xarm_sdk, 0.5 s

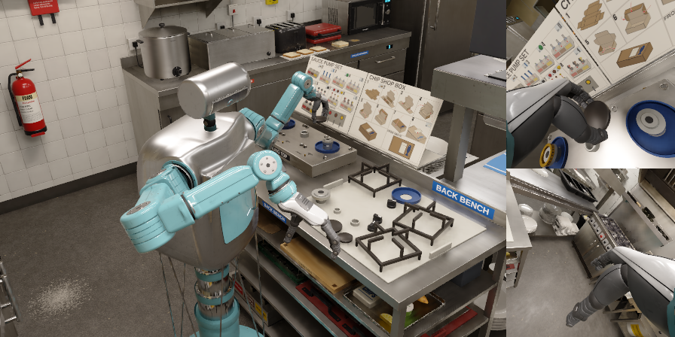R 492 -282 319, 0 0 -100, 100 0 0, 96, tips 15 -12 123, 21 106 124, 4 106 125. L 128 759 183, 1 0 -100, -26 -97 0, 56, tips 15 -11 125, 21 -82 125, 4 -81 125. Base. Camera 817 -1127 1006, -43 77 -47, 89 46 -5
right.set_servo_cartesian([491.6, -282.3, 318.9, -180.0, 0.0, 90.0])
right.set_gripper_position(850)
right.move_thumb(15.0, -12.0, 123.1)
right.move_index(21.2, 105.6, 124.3)
right.move_middle(4.1, 106.3, 125.3)
left.set_servo_cartesian([128.3, 758.6, 183.3, 180.0, -0.4, -15.0])
left.set_gripper_position(498)
left.move_thumb(14.9, -10.5, 124.6)
left.move_index(21.0, -82.1, 125.5)
left.move_middle(4.1, -81.4, 125.2)
base.move(0.0, 0.0, 0.0)

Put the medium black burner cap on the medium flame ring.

right.set_servo_cartesian([491.5, -282.6, 319.0, -180.0, 0.0, 90.0])
left.set_servo_cartesian([20.2, 811.4, 173.3, 180.2, 0.3, 6.5])
left.set_gripper_position(367)
left.move_thumb(16.1, -35.3, 120.7)
left.move_index(20.2, -65.4, 123.5)
left.move_middle(4.7, -71.8, 123.4)
base.move(0.1, 0.0, 0.0)
